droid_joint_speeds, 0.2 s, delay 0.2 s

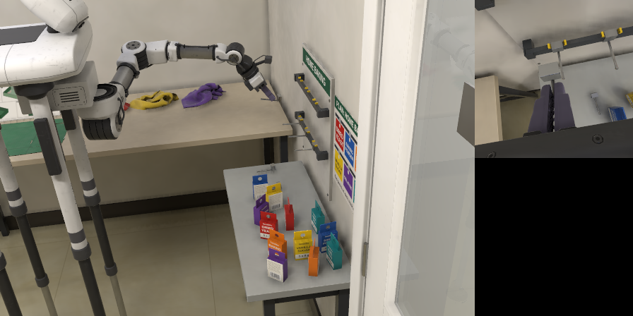R joints -77 108 93 93 -96 -53 161, 834 266 346, 57 0 -82, 0 -100 0, 4. Torso joints 677. Base. Camera 506 -1520 1093, 9 87 -48, 99 -14 -7

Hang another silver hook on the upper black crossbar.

[0.45, -0.01, -0.34, -0.69, -0.02, -0.62, 0.27, 1.00, 0.003, 0.000, 0.000, 0.00]
